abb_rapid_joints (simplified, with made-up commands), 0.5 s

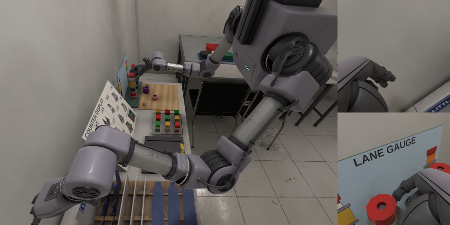R joints 7 21 90 11 -48 70, 583 -410 1002, 47 43 -77, 62 -78 -6, 34, tips 15 12 124, 23 78 126, 5 45 62, -12 43 55, -28 40 51. L joints 33 27 88 29 -84 -1, 615 441 1146, 0 -2 -100, -100 1 0, 96, tips 15 12 123, 26 -105 124, 5 -106 125, -16 -106 122, -40 -102 103. Torso joints 625. Base. Camera 397 611 1633, -6 -73 -68, -100 2 7
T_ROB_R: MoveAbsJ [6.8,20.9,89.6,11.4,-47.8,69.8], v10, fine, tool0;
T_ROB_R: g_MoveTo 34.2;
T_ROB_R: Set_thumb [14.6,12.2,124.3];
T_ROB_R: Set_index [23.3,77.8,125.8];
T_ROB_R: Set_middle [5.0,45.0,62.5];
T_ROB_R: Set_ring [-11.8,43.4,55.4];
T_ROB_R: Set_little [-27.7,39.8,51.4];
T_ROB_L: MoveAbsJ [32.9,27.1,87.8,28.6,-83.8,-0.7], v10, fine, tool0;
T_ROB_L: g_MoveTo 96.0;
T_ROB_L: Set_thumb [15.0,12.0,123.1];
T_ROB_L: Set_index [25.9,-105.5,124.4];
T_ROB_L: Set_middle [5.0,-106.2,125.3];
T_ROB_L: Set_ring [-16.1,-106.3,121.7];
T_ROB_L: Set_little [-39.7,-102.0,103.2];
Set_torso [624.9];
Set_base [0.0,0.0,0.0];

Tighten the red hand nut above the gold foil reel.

T_ROB_R: MoveAbsJ [7.0,20.8,89.5,11.3,-47.9,69.6], v10, fine, tool0;
T_ROB_R: g_MoveTo 39.5;
T_ROB_R: Set_thumb [14.5,7.3,124.3];
T_ROB_R: Set_index [23.4,82.4,125.8];
T_ROB_R: Set_middle [5.0,45.0,62.4];
T_ROB_R: Set_ring [-11.6,43.5,55.4];
T_ROB_R: Set_little [-27.3,39.4,51.7];
Set_base [-0.1,0.1,0.0];
